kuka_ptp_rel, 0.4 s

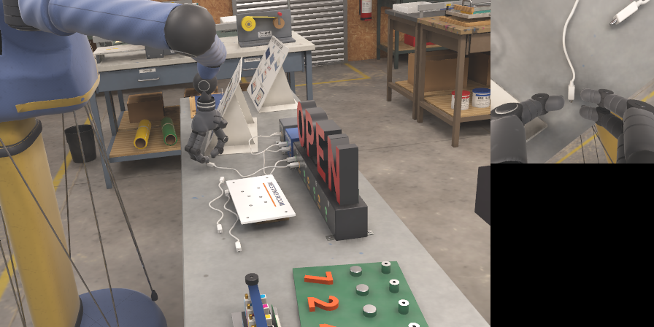R joints 83 42 -109 125 -70 -14 -48, 526 -164 28, -6 6 -100, -78 -62 1, 24, tips 0 -24 159, 15 22 160, -15 23 160. Torso joints 852. Base. Camera 496 -1861 673, 8 93 -37, 99 -12 -8

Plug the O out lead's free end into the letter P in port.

PTP_REL {A1 -1.89, A2 0.80, A3 -0.47, A4 -2.37, A5 1.82, A6 -0.98, A7 -4.61}
GRIP(23.7)
